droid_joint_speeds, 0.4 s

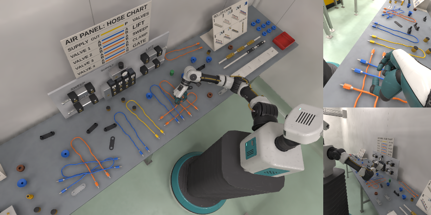R joints 3 55 95 93 -80 -33, 369 -378 961, -29 27 -92, 73 68 -3, 8, tips 18 31 106, 18 64 108, 6 43 74, -10 40 66, -21 39 60. Torso joints 462. Base. Camera 572 334 2301, -5 -44 -90, -99 -12 11

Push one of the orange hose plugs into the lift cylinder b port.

[0.01, -0.01, 0.01, -0.02, -0.01, 0.01, 0.92, 0.000, 0.000, 0.000, 0.000, 0.000, 0.000, 0.000, 0.000, 0.000, 0.000, 0.000, 0.000, 0.000, 0.000, 0.000, 0.000, -0.081, -0.051, 0.225]
